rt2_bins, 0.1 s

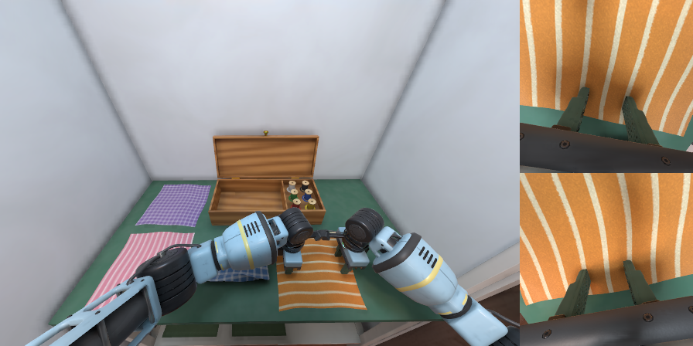R 425 -275 13, 0 0 -100, 100 1 0, 46. L 425 -93 13, 0 0 -100, -100 0 0, 46. Base. Head 0 38. Camera 150 0 610, 79 0 -61, 0 -100 0

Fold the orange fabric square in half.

0 128 129 130 128 128 128 149 128 128 128 128 128 128 149 128 128 128 128 128
